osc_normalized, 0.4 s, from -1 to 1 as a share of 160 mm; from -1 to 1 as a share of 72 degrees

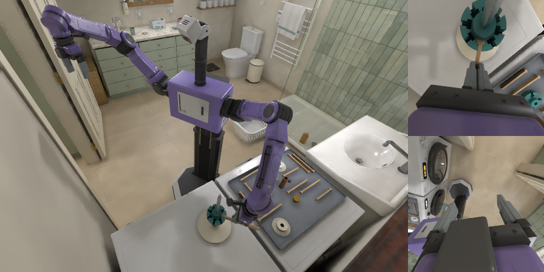R 431 -414 581, 0 0 -100, 0 -100 0, 94. L 502 436 150, 7 -29 -95, -99 -16 -2, 7. Base. Camera 906 457 1022, -64 -31 -70, -47 88 4

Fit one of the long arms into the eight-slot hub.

[0.000, 0.000, 0.000, 0.000, 0.000, 0.000, -1.00, 0.001, 0.001, 0.017, 0.000, 0.000, 0.000, 0.54, 0.000, 0.000, 0.000]
